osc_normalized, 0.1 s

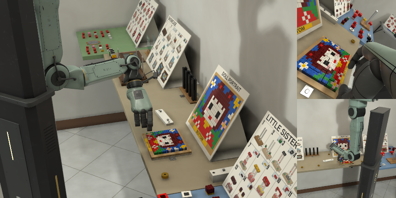R 304 -225 61, 0 -5 -100, -71 -71 4, 29, tips 22 23 129, 22 90 131, 8 52 89, -13 48 79. Base. Camera -1015 -1132 940, 75 51 -43, 54 -84 -5

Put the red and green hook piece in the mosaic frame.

[-0.053, 0.006, 0.077, 0.020, -0.005, 0.001, 0.49, 0.000, 0.000, 0.000, 0.000, 0.000, 0.000, 0.000, 0.000, 0.000, 0.000, 0.000, 0.000, 0.000, 0.000, 0.000]
